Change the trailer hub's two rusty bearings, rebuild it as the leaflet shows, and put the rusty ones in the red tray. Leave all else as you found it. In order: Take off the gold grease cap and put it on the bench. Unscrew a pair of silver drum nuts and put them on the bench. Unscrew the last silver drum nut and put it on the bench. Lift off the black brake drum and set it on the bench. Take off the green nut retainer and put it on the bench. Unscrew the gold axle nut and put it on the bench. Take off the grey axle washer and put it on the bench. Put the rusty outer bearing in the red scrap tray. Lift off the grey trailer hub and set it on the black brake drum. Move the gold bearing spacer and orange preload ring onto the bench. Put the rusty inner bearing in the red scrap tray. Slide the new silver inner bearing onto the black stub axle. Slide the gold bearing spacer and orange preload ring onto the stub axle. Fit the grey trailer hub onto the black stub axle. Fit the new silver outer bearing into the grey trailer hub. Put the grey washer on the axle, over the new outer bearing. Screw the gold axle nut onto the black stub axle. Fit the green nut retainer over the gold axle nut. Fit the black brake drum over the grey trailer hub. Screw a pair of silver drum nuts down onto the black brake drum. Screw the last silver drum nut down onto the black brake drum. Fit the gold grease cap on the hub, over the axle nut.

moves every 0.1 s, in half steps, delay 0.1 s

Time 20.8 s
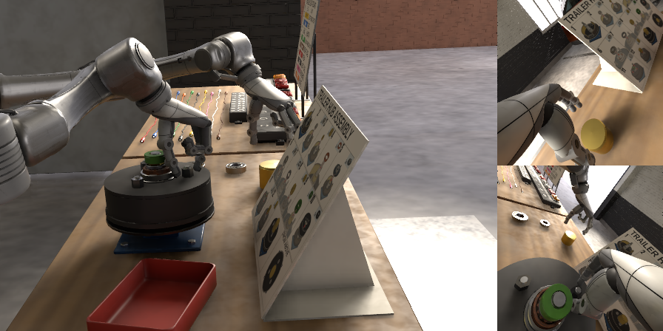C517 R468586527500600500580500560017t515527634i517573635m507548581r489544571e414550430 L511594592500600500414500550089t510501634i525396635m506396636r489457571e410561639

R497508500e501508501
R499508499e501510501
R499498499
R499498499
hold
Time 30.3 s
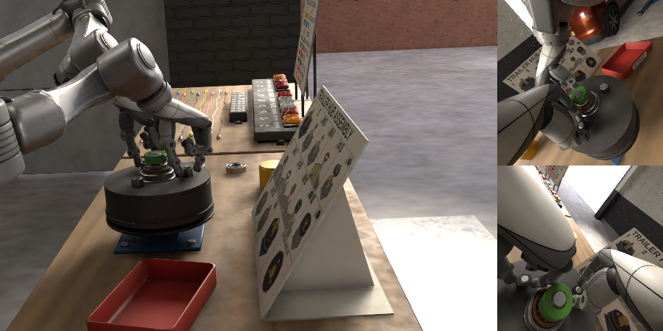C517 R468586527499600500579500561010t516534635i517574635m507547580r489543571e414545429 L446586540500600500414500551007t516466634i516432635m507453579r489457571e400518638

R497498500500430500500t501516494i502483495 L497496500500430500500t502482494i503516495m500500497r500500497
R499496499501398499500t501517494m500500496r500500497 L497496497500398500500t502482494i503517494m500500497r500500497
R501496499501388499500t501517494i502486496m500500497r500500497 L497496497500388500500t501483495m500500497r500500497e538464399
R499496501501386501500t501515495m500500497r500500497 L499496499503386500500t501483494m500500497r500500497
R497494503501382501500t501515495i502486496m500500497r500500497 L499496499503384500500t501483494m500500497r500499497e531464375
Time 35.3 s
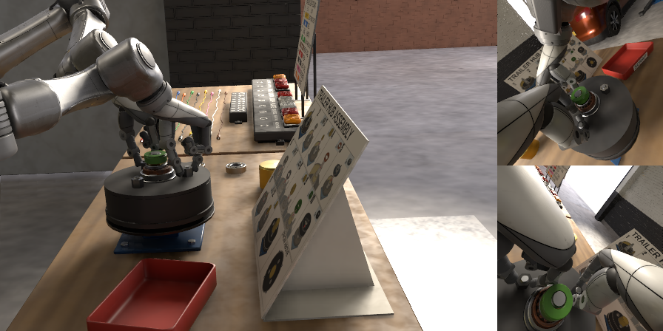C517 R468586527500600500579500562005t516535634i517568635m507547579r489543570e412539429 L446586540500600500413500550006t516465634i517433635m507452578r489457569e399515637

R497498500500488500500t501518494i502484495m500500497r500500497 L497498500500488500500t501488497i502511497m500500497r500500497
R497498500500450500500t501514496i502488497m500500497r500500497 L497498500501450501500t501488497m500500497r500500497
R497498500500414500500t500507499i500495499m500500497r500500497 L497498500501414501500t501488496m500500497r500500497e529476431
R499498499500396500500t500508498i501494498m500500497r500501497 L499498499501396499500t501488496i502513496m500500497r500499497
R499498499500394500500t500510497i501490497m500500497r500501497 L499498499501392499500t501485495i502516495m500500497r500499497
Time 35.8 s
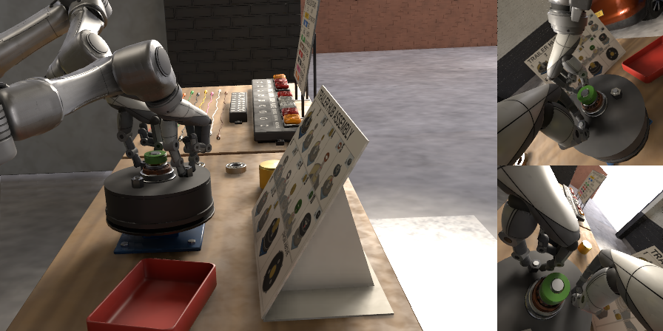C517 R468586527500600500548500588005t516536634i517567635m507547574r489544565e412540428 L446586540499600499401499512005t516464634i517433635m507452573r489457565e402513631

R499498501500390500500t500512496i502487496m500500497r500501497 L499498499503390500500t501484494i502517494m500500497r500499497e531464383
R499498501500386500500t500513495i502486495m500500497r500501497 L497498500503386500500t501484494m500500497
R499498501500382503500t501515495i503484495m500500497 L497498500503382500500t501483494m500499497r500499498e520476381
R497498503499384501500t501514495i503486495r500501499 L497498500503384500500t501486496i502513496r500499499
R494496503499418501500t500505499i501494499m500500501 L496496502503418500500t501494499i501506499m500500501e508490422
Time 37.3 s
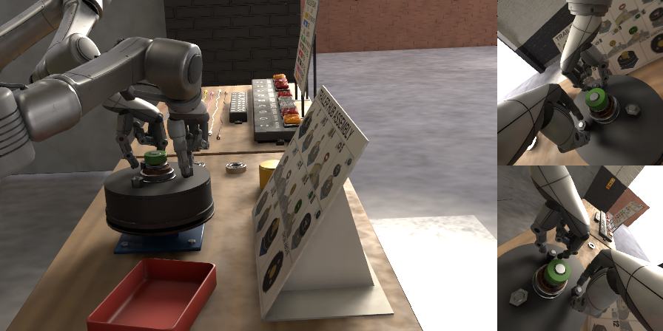C517 R468586527500600498520502598011t515532634i517571635m507547570r489544562e415543434 L446586540500600501402500482013t515469634i517429635m507452571r489456564e405506616

R494498500503608497500i500497501 L497498503497608500500i500504500r500500506
R496498502503590497500t501504500i500496500 L499498501496590499500i500506500
R497498500503550497500t500501499m500500502 L500498503496550499500t500497501i500505500
R499498499501518499500t501507498i501491498m500500499r500500499 L500498500497518500500i500500499
Rt501514496i502485496m500500496r500500497 L499498499499506501500t501497500i500500499
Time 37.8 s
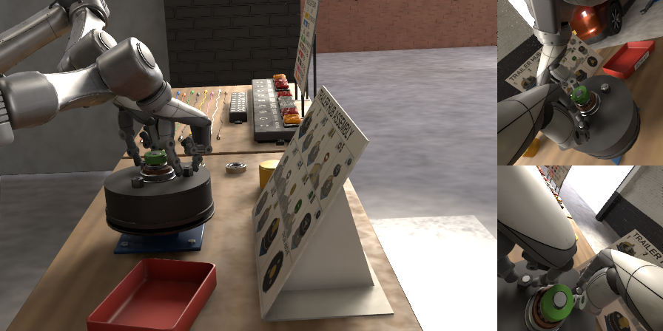C517 R468586528500600500579500562008t516534634i517569636m507547580r489543572e412536429 L446586540500600500413500550008t516466634i516431636m506453580r489457571e399514636

R497498497500482500500t501515496i502484495 L496498499500484500500t500495498i501509498m500500499r500500499e504494487
R497498497499442499500t501516495i502484494m500500497r500500497 L497498500500442500500t501490496i502515496m500500496r500500497
R497498497500410500500t501516495i503483494m500500497r500500497 L497498497500408500500t500493498i501512498
R499496499500396500500t501518494i503481493m500500497r500500497e517540519 L497498497500394500500t500493498i502513497m500500496r500500497e534466406
R499496499500392500500t501517495i503481494m500500497r500500497 L496496499501390499500t500490497i502514496m500500497r500500497
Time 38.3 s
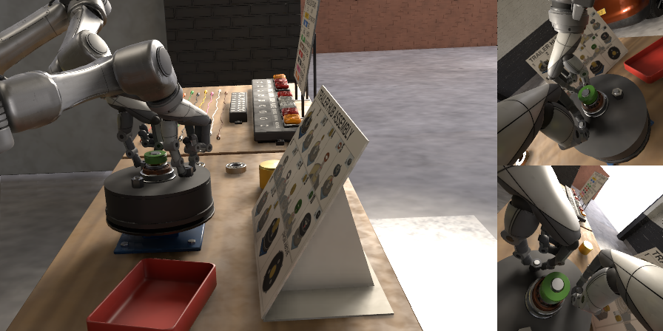C517 R468586527500600499546501589005t516537634i517568635m507547575r489543567e412537428 L446586540499600499400499509005t516464634i517433636m507453577r489457569e402511630

R499498499501386501500t501517494m500500497r500501497 L496498499503388500500t501487496i503515495m500500497r500500497
R497498500501382501500t501517494m500500497r500501497 L496498499503384500500t501485495i503517494m500500497r500500497e525472375
R497498500499380501500t501516494m500500497r500501497 L497498500503382500500t501484494i503518493m500500497r500499497
R496498502499388501500t501513496i503485495 L496496499503388500500t501487496i501513495r500500498
R496498502499426501500t500504499i501495499m500500501r500500501 L496496499504426501500t500495499i500504499m500500501r500500501
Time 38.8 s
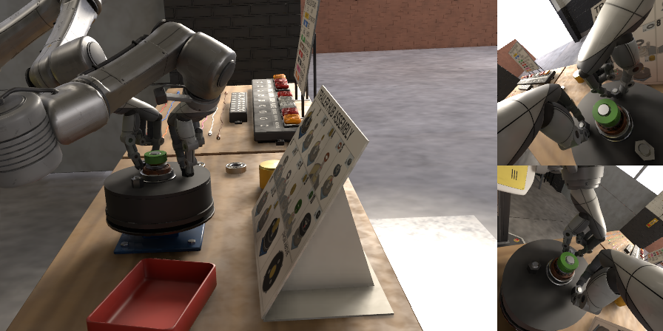C517 R468586527501600500449500586004t516537634i516568636m507548571r489545562e420548446 L446586540500600498439499421005t516465634i518435635m507453572r489456564e408503603

R496498502499468501500t500499500i500501500 L496496499504468501500t500499500i500499500m500500502
R494498500497492500500 L496496499503492500500t500501500i500499500
R496498502497504500500i499501500 L496498499500506500500i500499500
R497498500497544500500t500500499i500501500e492496456 L497498500500546500500t500501500i500499500e495500531
R497498500500590500500t500498500i500503500 L499500501500588500500t500503500i500498500
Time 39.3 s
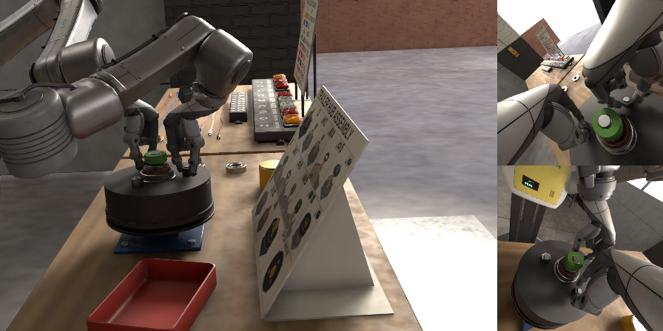C517 R468586527500600500433500575008t516534634i516569636m507547572r489545564e422548457 L446585540500600500455500411007t516466634i517432636m507453574r489456565e409503595

R496496499501614499500t499495500i500504500m500500502r500499503 L497498500500612500500t499505500i500495500m500500502r500500502
R496496499501618499500m500499505r500499505e462472395 L496498502499618499500t499505500i499495500r500500504e485528615
R497498500503616500500m500500506r500499506 L497498503499616499500t499503500m500500502r500500505
R496498502504612498500t500501500i500497499m500500506r500500505 L497498503499612499500t500499500i499502499m500500505r500500504
R496498502504608498500t501505500i500493499 L499498501497610500500t501495501i500506500e470544607
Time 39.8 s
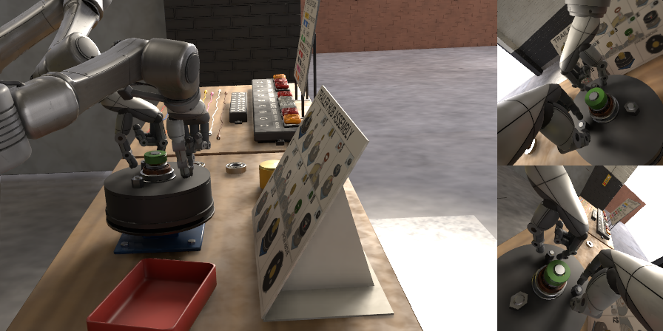C517 R468586527499600498525502597014t515529634i516574636m507547577r489543569e415542433 L446585540500600501401500486016t515471634i517426636m507453576r489456570e405506618

R496496502503606497500i500494500 L499500501497608500500t501495500
R497496503503580497500t501504500 L497498503497582500500t501496500i500505500
R499498501503542497500t501503500i500501500 L499498501496542499500t500499499i500503499
R499500499501514499500t500501500i500496499 L499498499497514500500t500494498i501508497m500500499r500500499
Rt500508497i501490497m500500498r500500498 L499498499t501487496i502515495m500500496r500500497
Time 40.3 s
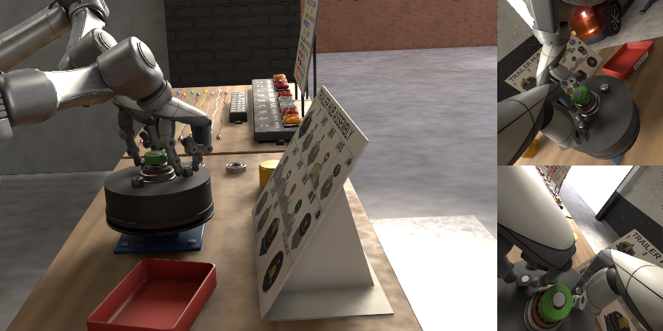C517 R468586527500600500579500562008t516534634i517569636m507547580r489544571e411535429 L446586540500600500413500550008t516466634i516431636m507453580r489456571e399514636

R496498499499476499500t501515495i502483495m500500496r500500497 L497496500499476501500t501488497i502513496
R496498499499436499500t501517494i503481493r500500497 L497498500500436500500t500491498i501509498m500500497r500500497e520482458
R497496497500408500500t501516495i503482494m500500497r500500497 L496498499500408500500t500492498i501510497m500500497r500500497
R499496499501396501500t501515495i503482494m500500497r500500497e520544522 L497496497501396499500t500490497i502513496m500500497r500500497
R499496499501392501500t501515496m500500497r500500497 L499498499501390499500t500488496i502515495m500500497r500500497
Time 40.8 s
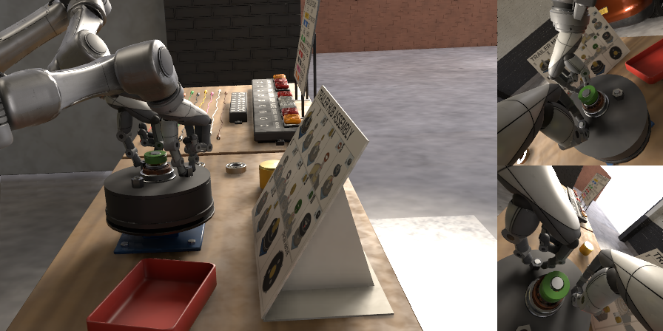C517 R468586527500600499544501590004t516537633i517567635m507547576r489544567e412536429 L446586540499600499400499507005t516464634i516432635m507452575r489456566e402511630

R497496500500386500500t501515495m500500497r500501497 L497498500503386500500t501486496i503516495m500500497r500499497e528464378
R497496500500382500500t501515495m500500497r500501497 L497496500503384500500t501484495i503517495m500500497r500499497
R496496502499380501500t500514495m500500497r500501497 L497496500503382500500t501484495m500500497r500499497
R496498502500390503500t500510497i502486496 L497496500503392500500t501488496i502511496r500500499e516490396
R494496503499430501500t500503499i501496499m500500501r500500501 L496498499504430501500t500496499i500503499m500500501r500500501
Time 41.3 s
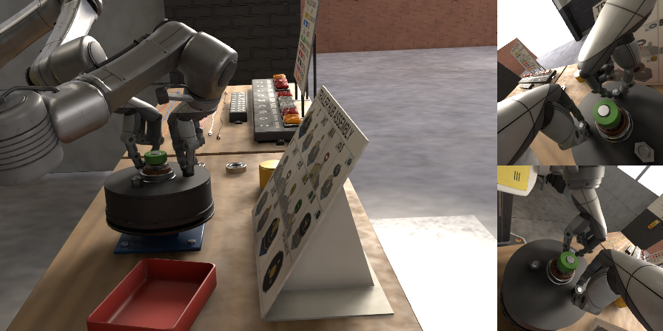C517 R468586527501600501448500585004t516537633i516567635m507548571r489545562e420547446 L446585540500600498440499420005t516465634i517434635m507452571r489455562e408504603

R494496500497472500500t500500499i500501500m500500502 Lt500499500i499499500m500500502
R494498500497494500500t500500499 L496498499503494500500t500501500i499499500
Rt500501500i500502500 L496498502i500499500
Rt500500501 Lt500501500
Rt500498500i500504500 Lt499503500i500498500
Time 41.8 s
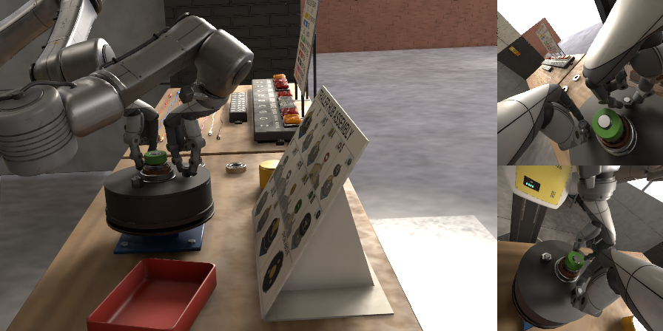C517 R468586527500600500431500572007t516534634i517569636m507548573r489545564e422547457 L446585540500600500459500409008t516466634i517431636m507452572r489455563e409502594

Rt499497500
Rt499497499
R497498503m500500501r500499501 Lt500502500i500499500m500500502r500501504
Rt500498500m500500502r500499504 L499500501t500502500i500499500m500501505r500501506
Rr500499506 Lm500501505r500501506
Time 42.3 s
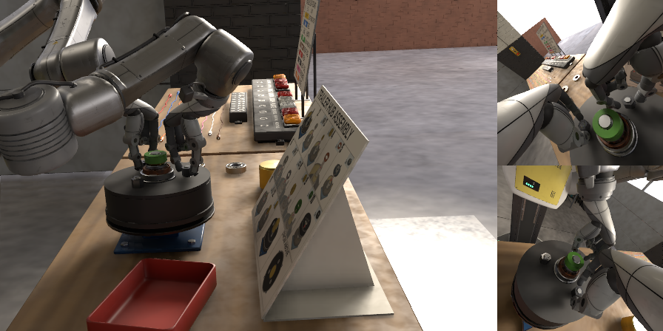C517 R468586527500600500431500572013t515531633i517572636m507548573r489544564e422547457 L446585540500600500459500409012t515469634i517429636m507452574r489456565e409502594

Rt500498501m499500502 L499498501m500501504r500500504
Rm499500502r500500503 Lt500501500i499499500m499500502
Rm500500502r500500502 Lm499500502
R497498500500528500500m500500502 L497498500500528500500r500500501
R497498500500574500500m500500502e485496420 L499498501500574500500
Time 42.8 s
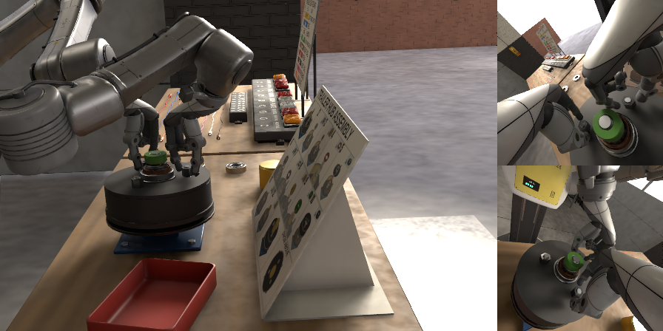C517 R468586528500600500432500573015t515529634i517573636m507547576r489543571e422547458 L446585540500600500458500409014t515471634i516427636m506454579r489456570e409502595

R497498497500606500500m500500502 L497498500500606500500m500499501
R497498497501618499500m500500502 L496498502499616499500e486524611
R497496500501616499500m500500502 L496498502497616500500
R497498500504612498500m500500502 L497500503497614500500
R496500502504608498500t501503500i500496500 L497500503497610500500t500498501i500504500e472542611
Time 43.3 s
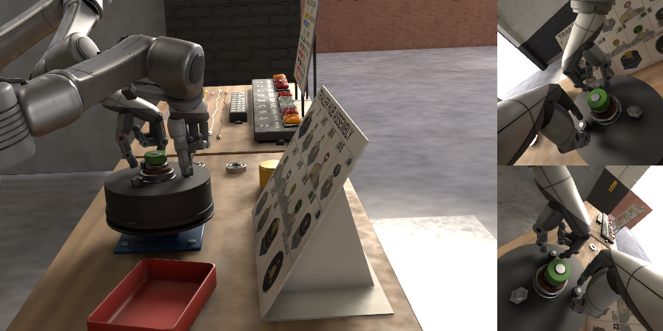C517 R468585527499600498517502598015t515529634i517573636m507547579r489543571e415542435 L446585540499600501402499479015t515471634i516427636m507453580r489456571e406506616

R496500502503606497500t501505500i500495500 L497498503499608499500t500496501i500506500
R496496502503596497500i500495500 L499498501497596497500t501496500
R497498500503558497500t501504500i500494500 L499498501496558499500t501494500i501506500
R499500499501522499500t501504500i500499499 L500498500497524500500t501496499i501505499
R497500497500506500500t500503499i500494498 L497498497t501492498i502510497m500500498r500500498
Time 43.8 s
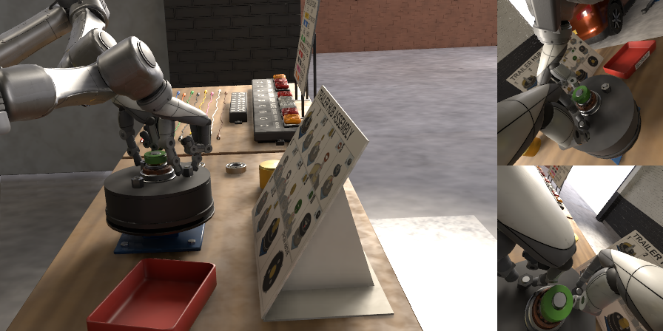C517 R468586528500600500578500562008t516534634i517568636m507547580r489543571e411533430 L446585541500600500413500550008t516466634i516431636m507453580r489456571e399514637

R497498497499490499500t501510497i502488496m500500497r500500497 L497498497499490501500t501486495i502516494m500500496r500500497
R499498499499452499500t501516495i503481494 L496498499499452501500t501485495i502516494r500500497e513488469
R497498497500418500500t501516495i503481494m500500496r500500497 L496498499500418500500t501484494i503518493m500500497r500500497
R497496497501400501500t501517494m500500497r500500497e513542507 L496496496501400499500t501484495m500500497r500500497
R499496499501396501500t501516495i503482494m500500497r500500497 L497496497501396499500t501485495i503517494m500500497r500500497
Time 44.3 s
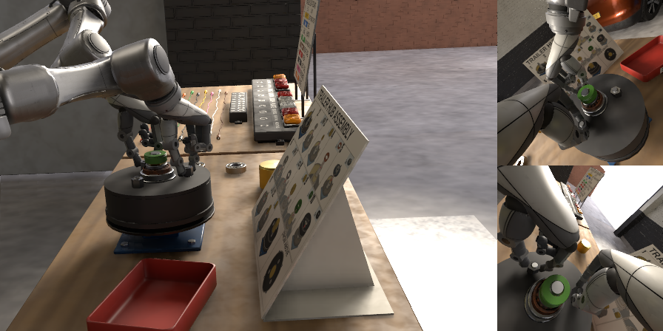C517 R468586528500600499550501586005t516536634i517567635m507547576r489543568e411534429 L446586541499600499401499515005t516464634i517433635m507452576r489456567e401512632

R499498499501392501500t501516495m500500497r500500497 L497496497501392499500t501484495m500500497r500500497e530462385
R497496500500386500500t501516495m500500497r500501497 L497496497503386500500t501484494m500500497r500499497
R497496500500382500500t501516494m500500497r500501497 L499496499503382500500t501484494m500500497r500499497
R499498501500382503500t501516495 L499496499503382500500t501484495i502515495e518486385
R497498503500408503500t500507498i501491498r500499500 L499496499504408498500t501492498i501507498r500501500
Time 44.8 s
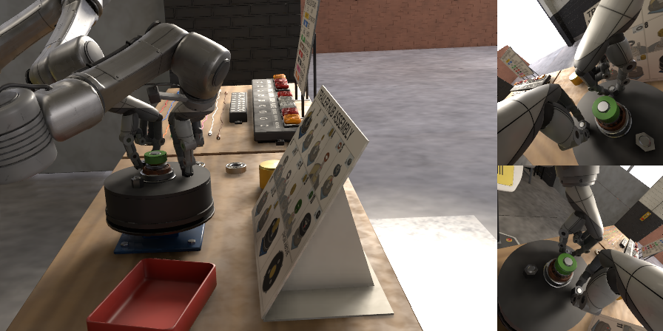C517 R468586527501600500456500590005t516536634i517566635m507548572r489544563e419546443 L446586540500600498433498426005t516465634i517435635m507452571r489455563e408505606

R496498502499452501500t500499500i499500500m500500502r500499502 L499496499503452500500t500499500i500499500m500500502r500501502
Ri500501500m500500502 L497496500t500499500i500499500m500500502
R497498500497496500500i500501500 L497496500503496500500t500501500i500499500r500500501
R497498500499526499500t500500499i500501500 L497498500503526500500i500499500
R499498501499574499500t500499500i500501500e484498418 L499498501500572500500t500501500i500498500
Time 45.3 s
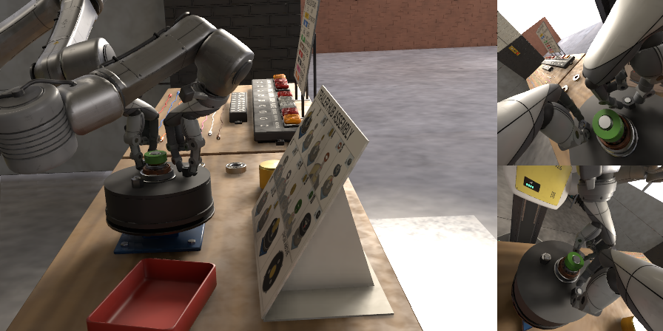C517 R468586527500600500431500572008t516534634i517568636m507547573r489544565e422547458 L446585540500600500458500409008t516467634i517432635m507452573r489456564e409503595

R497498500500608500500t499496500i500504500m500500501r500500501 L497498500500608500500t500503500i500496500
R494496500501618499500m500500502r500500503e463474388 L496496502499618499500i500497500e485522612
R494498500503616500500r500500505 L496500502499616499500t500502499
R497496500504612498500t500498500m500500502 L497498503497612500500t500502500m500500502r500500503
R497498500504608498500t500503501i499495500m499500505r500500504e471446458 L497500503497610500500t501497500i499502500m500501508r500500507e470544613
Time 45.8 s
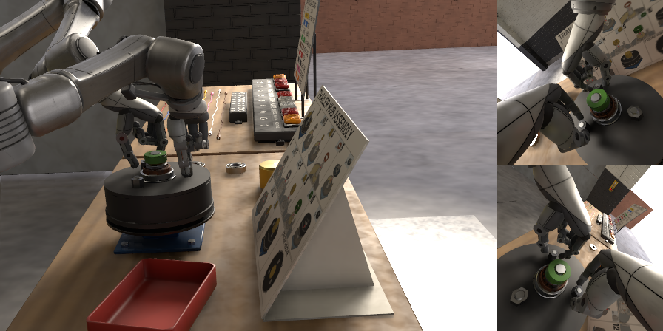C517 R468586527499600498517502599014t515530634i517572636m507548575r489543569e415541435 L446585540500600501402500478013t515470634i517429635m507452573r489456564e406506616

R496498502503604497500t501505501i500494500 L497498503497606500500i499503500m500501507
R494498503503594497500t501505500i500493499 L497498503497596500500i499504500
R496498502503560497500i500497499 L499496501496560499500t500497500i499500500
R499498499501526499500t501505498i501493498r500500499 L500498500496526499500t500497501
Rt501513496i502487496m500500497r500500497 L497498497
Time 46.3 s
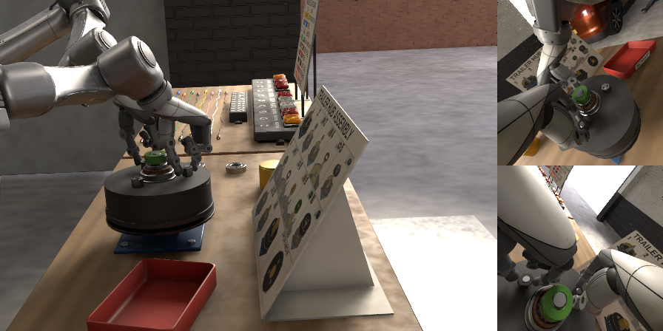C517 R468586528500600500578500562008t516533634i517567636m506547580r489543571e411532430 L446585541500600500413500550008t516466634i516429636m507453580r489456571e399514637

R497498497500492500500t502519494i503481493 L497498497500492500500t500499499i501504499
R499498499500456500500t502518494m500500497r500500497 L497498500500456500500t501493497i502511497m500500498r500500498e513488471
R499498499500420500500t501517494m500500497r500500497 L499498499500420500500t500494497m500500496r500500497
R497496497501402499500t501517495m500500497r500500497 L497498497500402500500t500492498i501511498r500500497
R499496499501398499500t501516495i503482494m500500497r500500497e525556526 L497498497501398499500t500491497i501512497m500500497r500500497e533464399
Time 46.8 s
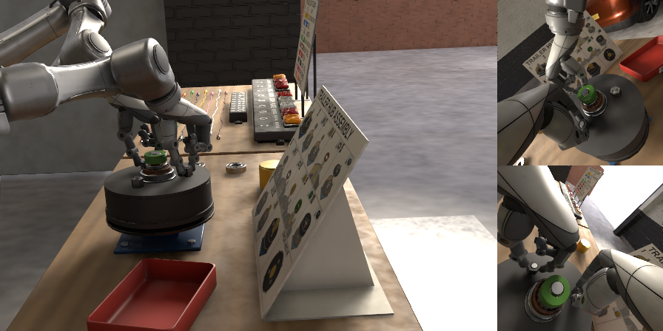C517 R468586527500600499551501586005t516536634i517566635m507548576r489543567e411533429 L446585541499600499401499516006t516464633i517432635m507453577r489456569e401513632

R499498499500394500500t501516495m500500497r500501497 L497498497503394500500t501488496i502513496m500500497r500500497
R497498500500386503500t501516495m500500497r500501497 L497498497503386500500t501486496i502514496m500500497r500500497
R499498501500382503500t501516495m500500497r500501497 L499498499503382500500t501484495i502515495m500500497r500499497e524476379
R497498503500380503500t501516495m500500497 L497496500503382500500t501483495i502516495m500500497r500499497
R496496502500404500500t500508498i501490497m500500499 L496496499503406500500t501491498i501507498m500500499r500500499
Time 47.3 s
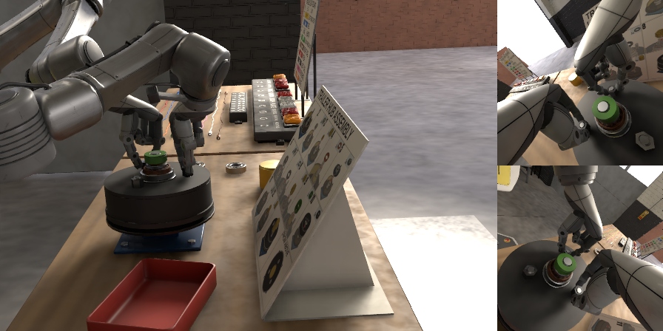C517 R468586527500600500458500591005t516536634i518566635m507548571r489545562e419545443 L446585540500600498431499427005t516465634i517434635m507453573r489456564e408505607

R496498502499448501500t500500499i500501500m500500502r500500502 L497498500503448500500t500499500i500499500m500500502r500501502
Rt500499500m500500502 L497498500503482500500t500501500m500500502e501496476
R496498502497496500500i500501500 Li500499500
R496498502497522500500t500500499i500501500e497494483 L499498499500524500500t500500499i500499500e494492506
R499498501499568499500t500500499i500501500 L499498501500568500500t500501500i500499500
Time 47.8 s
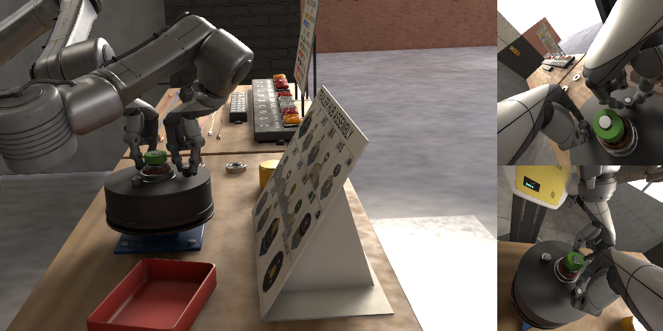C517 R468585527500600500431500572008t516533634i517567636m507548572r489545564e422547457 L446585540500600500458500409008t516466634i517431635m507453574r489456565e409503595

R497496500499604499500t500496500i500505500m500500501 L497496503500602500500t499502500i500497500
R496496499501618499500t499495501i499504500m500500502r500499503e465476386 L494498500500616500500t500502500i500498500e486522608
R497498500503616500500i499504500m500500502r500499505 L496498502499616499500t500502500i500498500m500500502r500500501
R497498500504610498500t500498501i499501500m500500502r500499506 L496500502499612499500t500502500r500500503
R496498502504606498500t500503500i499497500m500499506r500500505 L497498503497606500500t500498500i499502500m499500506r500500506e475542611
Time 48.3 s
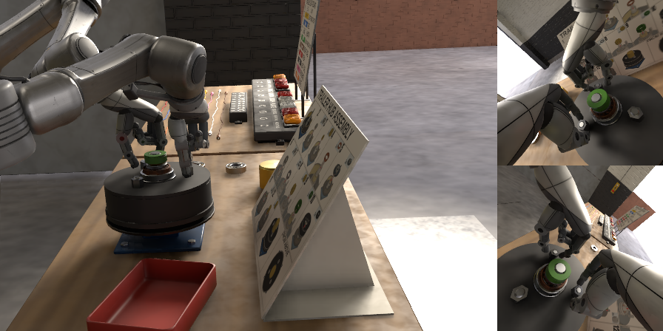C517 R468585527499600498514502599016t515528634i517573636m507548574r489544567e416541435 L446585540500600501403500476012t515469634i517429635m507453575r489456566e405505615

R494498500503604497500t501506500i500494500m500499506r500500503 L499498501497604500500t501496500i500504500
R494498500503598497500t501506500i500494500 L499498501497600500500
R496498502503566497500t501505500i501494500 L499498501496568499500t500497500i500505500e479524551
R499498501503528497500t500501500i500496499 L499498501496528499500t501498501i500501500
R499498499501506499500t500506498i501491497m500500499r500500499 Lt500502500i500502499
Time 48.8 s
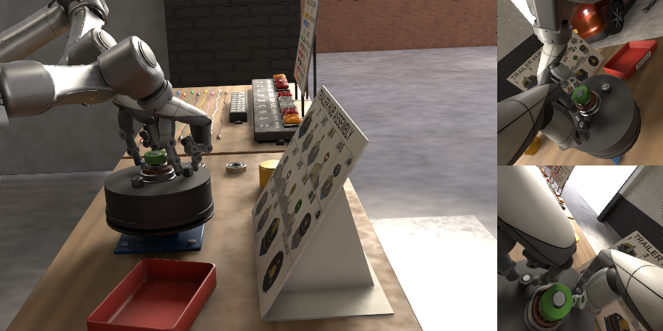C517 R468585528500600500578500563007t516534635i517568636m507547580r489544571e411531430 L446585541500600500413500549007t516465634i516431636m506453580r489456572e399513636

Rt501514495i502485494m500500496r500500497 Lt500495498i501508497m500500499r500500499
Rt501518494i503481493 Lt501488496i502515495m500500497r500500497
Rt501517494r500500497 Lt501483495i503519494
R496496499t501517494m500500497r500500497 Lt501484495m500500497r500500497
Rt501517494m500500497r500500497 Lt501485495m500500497r500500497
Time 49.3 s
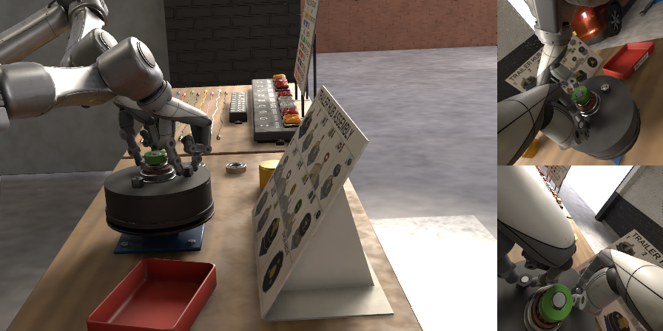C517 R468586528500600500578500562005t516535634i517566635m507547577r489544568e411531430 L446585540500600500413500549005t516464633i517433635m506453578r489456569e398513637

R496496499t501517495m500500497r500500497 Lt501485495m500500497r500500497
Rt501517495m500500497r500501497 Lt501485495m500500497r500500497
Rt501516495m500500497r500501497 Lt501485495m500500497r500499497
Rt501516494m500500497r500501497 Lt501485495m500500497r500499497
R496496499500482500500t501516494m500500497 L497498500500484500500t501485495m500500497r500499497
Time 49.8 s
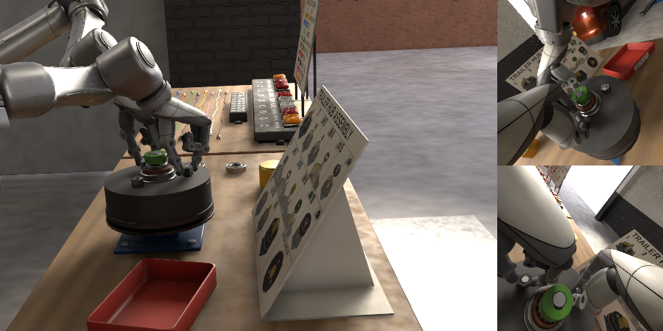C517 R468586527500600500578500562005t516536634i517566635m507547572r489545563e411531430 L446585540500600499413500549005t516464633i517433635m507453573r489456564e398513637

R496496499499444501500t501516494m500500497r500501498 L497498500501446501500t501485495m500500497r500499497
R497496497500414500500t501516495m500501498 L496498499501412501500t501485495m500500497
R497496497500400500500t501516495i503481494m500501498r500502499e520552514 L497498497501400499500t500487496i502515495m500499497r500499498e533464407
R497496497500396500500t501516495 L497496497501398499500t501485495i503517494r500499499
R499496499501392501500t501516495 L499498499503392500500t501485495
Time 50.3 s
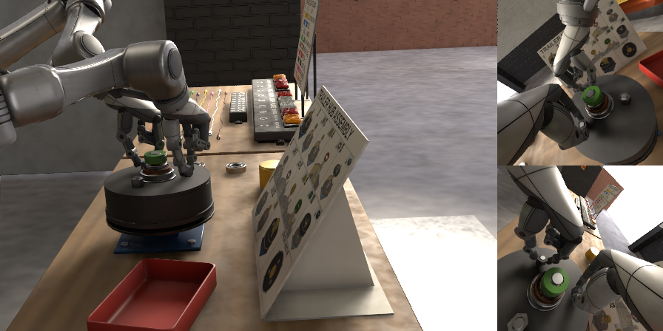C517 R468585527500600499530501595005t516536634i517567636m507548568r489546560e412536430 L446585540500600499400500492005t516464634i517434635m507452568r489454560e403509626

R497496500501386501500t501515495 L497498500501386501500t501485495e525472378
R497496500500382503500t501515495 L497496500503382500500t501484494
R497498500499384501500t501513495i503484494e535510635 L497496500503384500500t501486496i501513496
R496498502499418501500t500506498i501493498 L496496499503420500500t500494498i500505498
R496496502499460501500t500499500i500501500 L497496500503462500500t500499500i500499500
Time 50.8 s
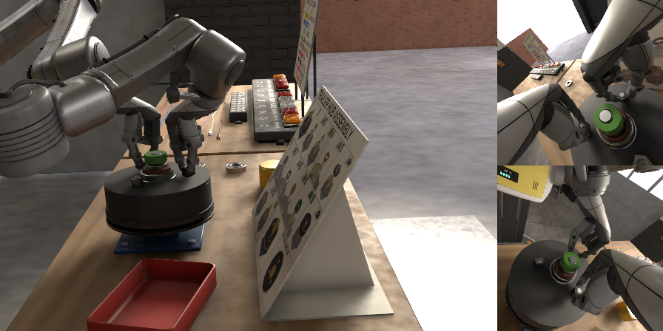C517 R468585527500600501437500578005t516536634i517566636m507548567r489547560e421546451 L446585540500600499451499413006t516465634i518435635m507452568r489454560e408502599

Lt500501500
R496498502499500499500i500501500 L499498499501500501500i500499500
R497498500499536499500t500500499i500501500 L499498499501536501500i500499500
R497498500499582499500t500499500i500502500e482492411 L497500500500580500500t500501500i500498500e495506564
R497498500500612500500t499495500i499505500m500500502r500499502 L496500502500610500500t499503500i500497500
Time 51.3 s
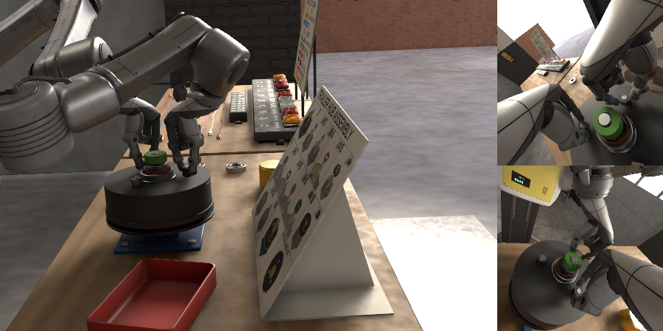C517 R468585527500600500443500582008t516534634i517569636m507548567r489547560e422546455 L447585540500600500445500417009t516467634i518432635m507452568r489454560e408502596

R496496502503618500500m500499505r500498506e460462394 L496498502499618499500i500497500e485524612
R497498500503614500500m500499509r500497507 L497498503499616499500
R499498501504608498500m500500506r500498507e460428443 L497500503497610500500t500501500m500501503r500501503
R497498503503604497500t501504501i501494500m499500508r500499506 L497500503497604500500t501497500i499502500m500501512r500503511
R496496502503600497500i501493500 L497498503497602500500t501495500i499503500m500501512r500503511e470538593
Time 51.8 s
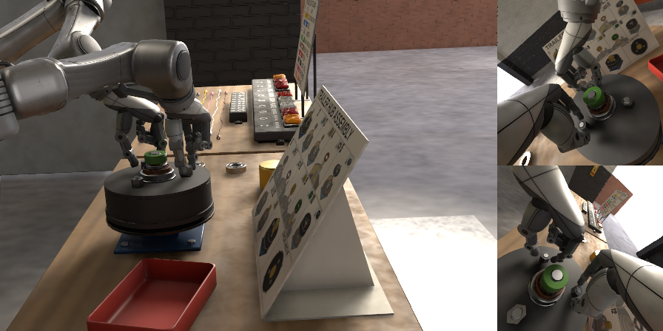C517 R468585527499600499538502593015t515529634i516574636m507547575r489544568e413534432 L446585540499600501400499500013t515470634i518429635m507452569r489454562e404508622

R496498502503590497500t501505500i501493499e497490503 L497498503497592500500t501496500
R496498502503558497500t501506500i500495500 L497496500497558500500t500497500i499499500
Rt501505498i501493498r500500499 L499498499497524500500t500501500i500502499
R499498499501506499500t501512496i502487496m500500497r500500497 L499498499497506500500t500494498i501509497m500500499r500500498
R499498499500494500500t502519493i503481493 L499498499499494499500t501487496i502516496m500500496r500500497
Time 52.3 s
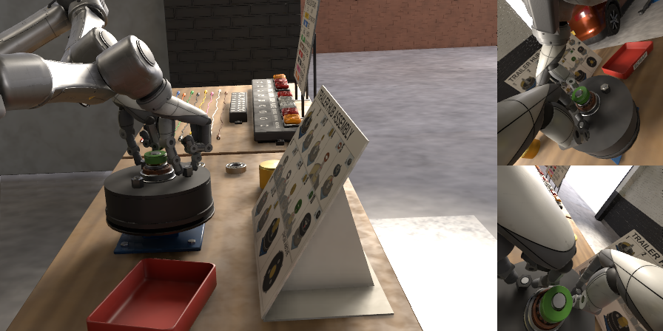C517 R468585528500600500579500562007t516534635i517567636m506547580r489544571e410528431 L446585540500600500414499550008t516466634i517430635m507453580r489457571e399513637

R499498499500458500500t502519494m500500496r500500497 L497498500500458500500t501483495i502518495r500500497
R497498497500422500500t502519494m500500497r500500497 L496498499500424500500t501484495m500500497r500500497
R497498497500404500500t502518494m500500497r500500497 L497498497500404500500t501485495i503517494m500500497r500500497e532470420
R499498499500400500500t501517494m500500497r500500497e530572523 L497498497500398500500t501486495m500500497r500500497
R500496500500396500500t501517494m500500497r500501497 L499498499503394500500t501485495m500500497r500500497
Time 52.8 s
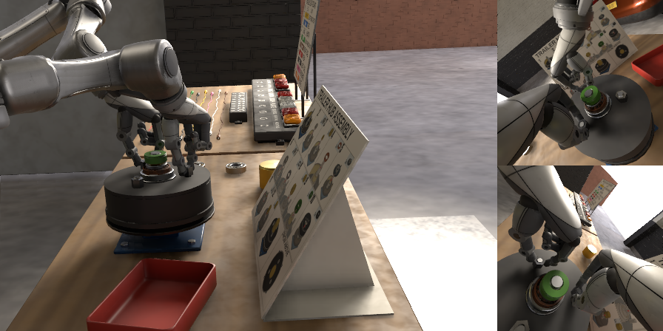C517 R468585528500600499537501593005t516535634i517565635m507548575r489544566e411531430 L446585540499600499400499500004t516463633i517433635m507453575r489457566e402510628

R500498500501388501500t501517494m500500497r500501497 L499498499503388500500t501485495m500500497r500499497e527468379
R499498501501382501500t501517495i503482493m500500497r500501497 L497498500503384500500t501484495i502515495m500500497r500499497
R499498501499380501500t501516495m500500497r500501497 L497498500503382500500t501484495m500500497r500499497
R497498503499400501500t501509498i502490497m500500499r500500499e527504625 L497498500503402500500t500491498i501508498m500500499r500500499e515492406
R497498503499444501500t500501500i500499500m500500501r500500502 L497498500503444500500t500499500i500501500m500500502r500501502
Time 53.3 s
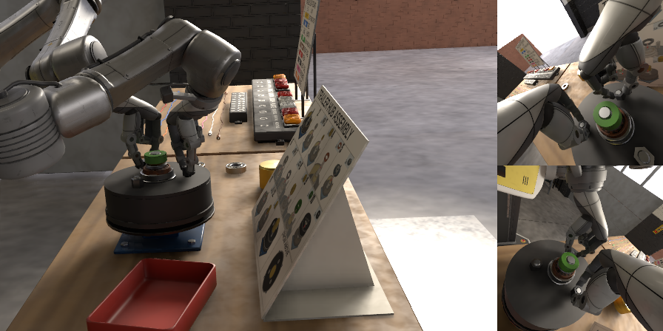C517 R468585527501600501442500582005t516536634i517566635m507548570r489545561e420546449 L446585540500600498445499416005t516464634i517433635m507453570r489456562e408503602

R496496502497480500500t500499500i500501500m500500502 L497498500503480500500t500500499i500499500m500500502
Lt500500499
R497498500497520500500t500499500 L499498501501518501500t500501500i500499500
R497498500499564501500i500501500e487494432 L499498501500562500500t500501500
R497498500500600500500t499496499i499504500 L499498501500600500500t500502500i501498500
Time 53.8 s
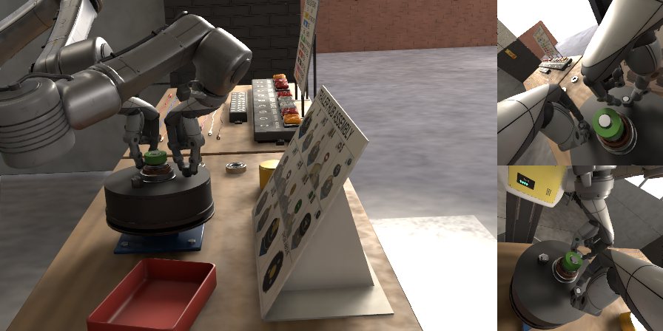C517 R468585528500600500438500578008t516533634i517568635m507548572r489545564e422545456 L446585540500600500450500413008t516467634i517431635m507453572r489457564e408502595

R496498499501616499500i499505500 L496498502500616500500i500499500
R496498499501616499500e458454405 L496498502499616499500i500500499e482530615
R496498502504608498500t500499500m500500502r500499502e459432433 L496500502499610499500i500501500
R496496502504602498500t500500501i500498500m500499508r500498508 L497498503497604500500t500500501i499499501m499500508r500500507
R496496502503600497500t500504501i500494500e470428485 L497498503497600500500t500497501i499501501
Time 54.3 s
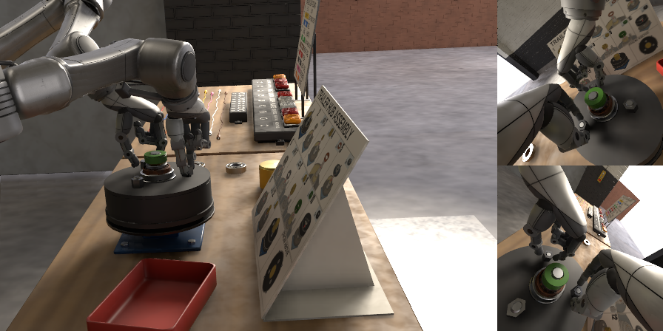C517 R468585528499600499529501596014t515529633i516573636m507548573r489544565e413534433 L446585540500600501400500492010t516468634i517430635m507453572r489457564e405507620

R496498502501598499500t500503501e486462498 L499498501497598500500i500503501
R496498502503574497500t501504500i501494500e500498503 L499498501497576500500t501495500i500506500m500500502
R497500500503538497500t501504500i500499500 L500498500496540499500t500499499i500502499
R497500497501512499500t500501499i500497499 Lt501495498i501507497m500500499r500500499
R497498497500504500500t500508498i501490497m500500498r500501498 Lt501487496i502513496m500500497r500500497
